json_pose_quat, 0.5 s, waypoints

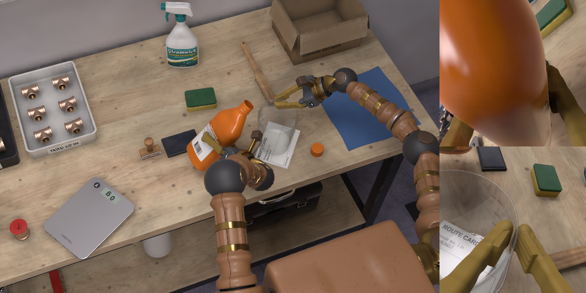R 693 -147 136, 34 76 -55, 91 -41 0, 2. L 636 75 130, 92 26 -29, 1 -77 -64, 60. Camera -336 455 1697, 51 -20 -84, -36 -93 1
{"right": {"position": [0.693, -0.147, 0.136], "rotation": [0.258, -0.740, -0.479, -0.395], "gripper": 0.002}, "left": {"position": [0.636, 0.075, 0.130], "rotation": [0.287, -0.783, 0.185, -0.520], "gripper": 0.060}}

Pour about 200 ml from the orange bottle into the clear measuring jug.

{"right": {"position": [0.692, -0.148, 0.136], "rotation": [0.258, -0.740, -0.478, -0.396], "gripper": 0.000}, "left": {"position": [0.636, 0.062, 0.133], "rotation": [0.370, -0.748, 0.241, -0.496], "gripper": 0.050}}
